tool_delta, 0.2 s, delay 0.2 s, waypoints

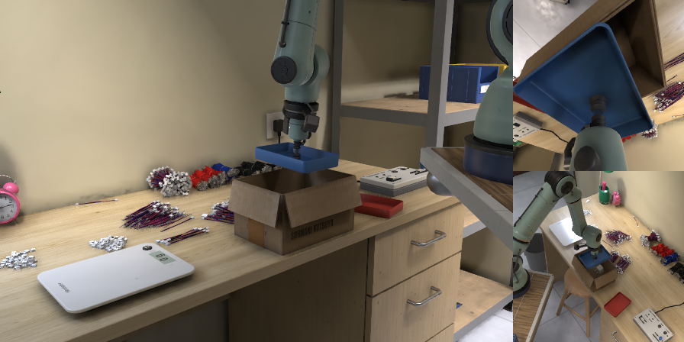R 76 231 994, -8 99 9, -93 -5 -38, 0. Camera 382, 0 24 97, 100 1 0

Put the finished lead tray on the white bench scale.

R500501498500500500500
